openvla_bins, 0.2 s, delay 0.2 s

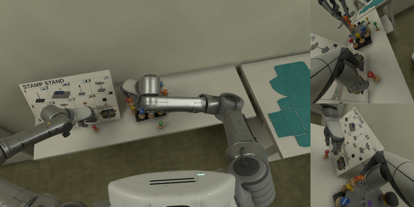R -116 -24 1054, 0 44 90, -81 -52 26, 6, tips 16 35 134, 17 66 135, 7 49 67, -11 46 60. L -330 99 1129, 0 44 90, -83 51 -25, 19, tips 15 -26 134, 16 -75 136, 6 -46 80, -11 -44 71. Base. Camera 1144, 0 -44 -90

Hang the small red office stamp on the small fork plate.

128 128 128 128 128 128 0 128 128 128 128 128 128 128 128 128 128 128 128 128 128 128 128 128 128 46 128 128 128 128 128 128 128 128 128 128 128 128 128 128 128
